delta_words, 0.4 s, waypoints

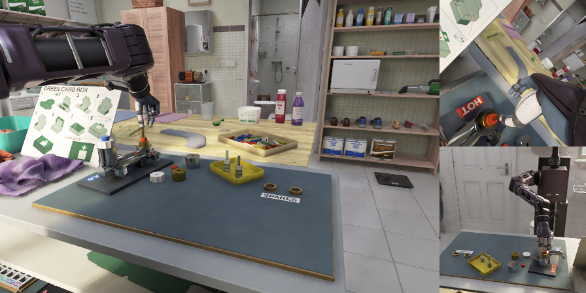R -250 197 899, 0 100 -1, 17 1 99, 41, tips 14 13 104, 20 67 106, 5 66 105, -8 34 56, -18 32 50. Base. Camera 1155, 0 30 95, 100 1 0

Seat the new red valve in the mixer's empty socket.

R left 4 near 16 tipaway 0 close 8t499502501i500494500m500494500r500500500l500500500 B500500500
